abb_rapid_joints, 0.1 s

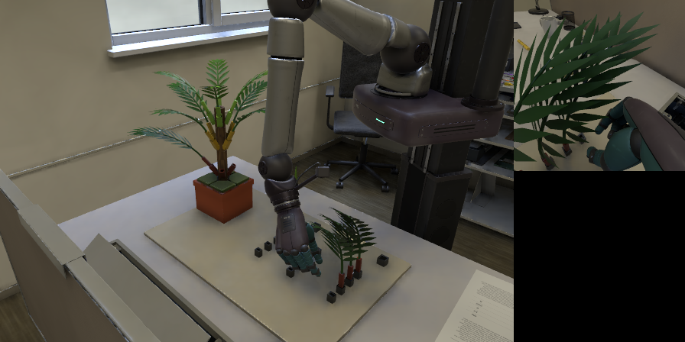R joints -12 69 5 103 84 35 -119, 366 246 94, -47 14 -87, 46 88 -11, 11, tips 15 29 125, 15 65 126, 6 44 75, -10 41 66, -22 39 60. Torso joints 825. Base. Camera 666 879 673, -22 -86 -45, -97 25 -1
MoveAbsJ [-12.2,69.0,5.4,102.7,83.8,35.5,-118.7], vmax, fine, tool0;
g_MoveTo 10.9;
Set_thumb [15.1,28.6,124.6];
Set_index [15.4,65.3,125.8];
Set_middle [5.8,43.7,74.5];
Set_ring [-10.1,40.6,66.4];
Set_little [-21.7,38.8,59.6];
Set_torso [825.3];
Set_base [0.0,0.0,0.0];

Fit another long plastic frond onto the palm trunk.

MoveAbsJ [-19.0,74.9,0.3,88.3,63.5,50.0,-107.3], vmax, fine, tool0;
g_MoveTo 10.3;
Set_thumb [15.1,27.9,124.6];
Set_index [14.9,65.6,125.8];
Set_middle [5.7,43.8,74.8];
Set_ring [-10.1,40.7,66.4];
Set_little [-21.4,38.8,59.6];
Set_base [-0.1,0.1,0.0];
